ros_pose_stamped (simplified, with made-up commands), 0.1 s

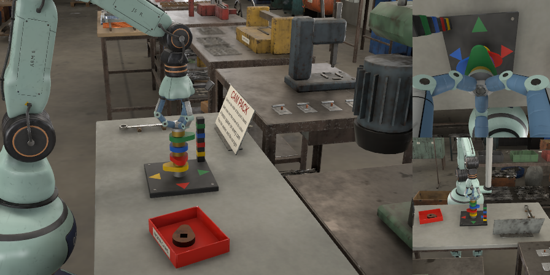R 343 74 163, 1 0 -100, -54 -84 0, 14, tips 0 -15 132, 12 7 133, -13 8 132. Base. Camera 186 -1155 640, 17 91 -38, 98 -19 0
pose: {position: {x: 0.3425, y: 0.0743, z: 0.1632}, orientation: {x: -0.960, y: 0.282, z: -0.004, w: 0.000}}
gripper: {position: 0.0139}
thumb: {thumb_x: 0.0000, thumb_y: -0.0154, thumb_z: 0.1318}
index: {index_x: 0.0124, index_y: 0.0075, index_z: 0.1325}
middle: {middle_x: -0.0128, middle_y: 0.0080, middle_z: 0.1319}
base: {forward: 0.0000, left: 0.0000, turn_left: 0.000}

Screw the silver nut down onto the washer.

pose: {position: {x: 0.3431, y: 0.0755, z: 0.1642}, orientation: {x: -0.872, y: 0.490, z: -0.004, w: -0.001}}
gripper: {position: 0.0000}
thumb: {thumb_x: 0.0000, thumb_y: -0.0100, thumb_z: 0.1285}
index: {index_x: 0.0037, index_y: 0.0022, index_z: 0.1267}
middle: {middle_x: -0.0049, middle_y: 0.0026, middle_z: 0.1262}
